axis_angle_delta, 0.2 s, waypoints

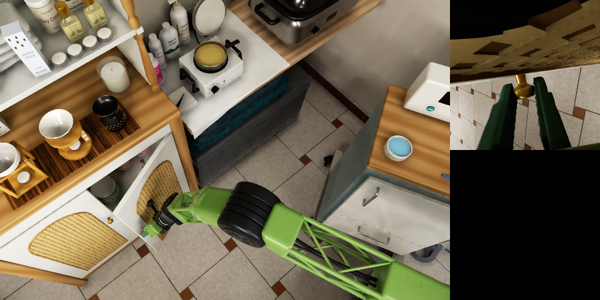R 1113 193 523, 43 49 -75, 5 -85 -53, 21. Camera 679 261 1896, 23 -36 -90, -85 -53 -1

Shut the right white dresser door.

position: 5.2 0.1 0.0; rotation: 0.04 -0.06 -1.00 9.5; gripper: 0.0
